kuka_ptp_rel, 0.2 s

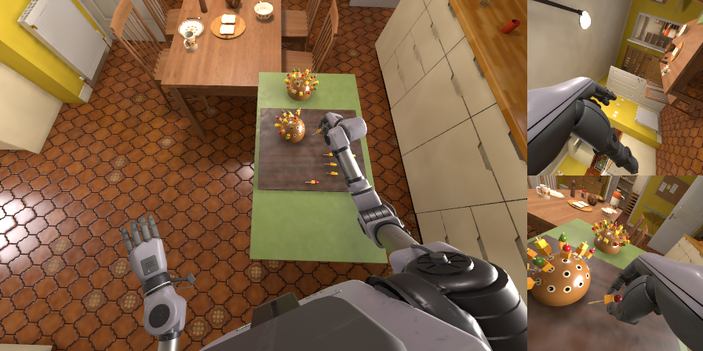R joints 8 24 90 14 -59 33, 550 -438 119, 13 17 -98, 89 -45 5, 1, tips 12 34 123, 21 56 125, 5 45 63, -12 42 56, -28 40 51. L joints -49 22 130 -83 -24 71, 331 315 261, 68 42 -60, -73 29 -62, 96, tips 15 12 123, 26 -105 124, 5 -106 125, -16 -106 122, -40 -102 103. Torso joints 636. Base. Camera 209 -18 840, 29 -11 -95, -35 -94 0

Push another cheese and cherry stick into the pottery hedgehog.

R: PTP_REL {A1 9.16, A2 -2.80, A3 -11.10, A4 1.04, A5 2.30, A6 -13.73}
R: GRIP(0.0)
L: PTP_REL {A1 -0.04, A2 0.09, A3 0.01, A4 -0.01, A5 -0.06, A6 0.07}
